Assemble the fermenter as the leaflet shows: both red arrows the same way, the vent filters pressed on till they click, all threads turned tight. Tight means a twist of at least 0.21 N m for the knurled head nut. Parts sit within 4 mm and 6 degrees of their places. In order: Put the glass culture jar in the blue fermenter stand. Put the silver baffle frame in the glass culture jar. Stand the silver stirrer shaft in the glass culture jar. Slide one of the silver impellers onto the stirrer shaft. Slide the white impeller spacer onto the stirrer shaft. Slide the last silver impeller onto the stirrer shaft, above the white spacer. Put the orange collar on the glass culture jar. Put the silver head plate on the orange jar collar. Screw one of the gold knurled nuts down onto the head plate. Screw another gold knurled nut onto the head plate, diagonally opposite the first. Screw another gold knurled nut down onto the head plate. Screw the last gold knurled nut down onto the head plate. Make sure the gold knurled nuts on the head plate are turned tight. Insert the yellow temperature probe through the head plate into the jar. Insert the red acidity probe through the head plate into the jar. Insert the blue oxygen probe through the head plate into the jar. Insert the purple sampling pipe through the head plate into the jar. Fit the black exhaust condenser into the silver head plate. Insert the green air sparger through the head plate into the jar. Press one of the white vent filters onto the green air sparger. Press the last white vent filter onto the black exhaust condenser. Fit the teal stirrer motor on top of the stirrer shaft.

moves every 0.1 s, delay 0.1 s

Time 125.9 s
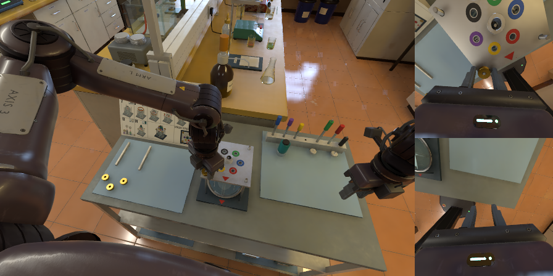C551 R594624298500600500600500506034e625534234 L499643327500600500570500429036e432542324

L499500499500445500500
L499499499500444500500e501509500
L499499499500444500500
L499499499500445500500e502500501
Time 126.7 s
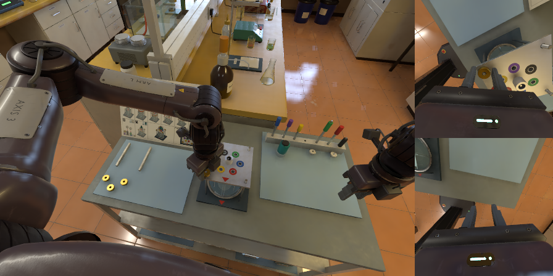C551 R594624298500600500600500506034e625534234 L499644326500600499560501580036e431548324

L500498499500486500500
hold
hold
hold
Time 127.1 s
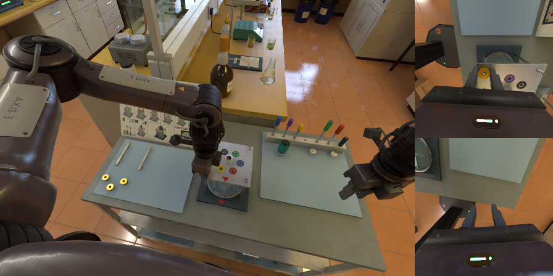C551 R594624298500600500600500506034e625534234 L499644327500600500531501595027e431547324

L499500499500502500500
L499500499500519500500
L499500499500541500500
L499500499500552500500e506490500
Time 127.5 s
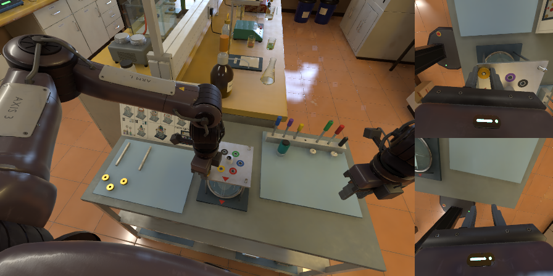C551 R594624298500600500600500506034e625534234 L499644327499600500536501593026e431546324

L499500499500555500500
L499500499500555500500
L499500499500555500500e506489500
L499500499500555500500
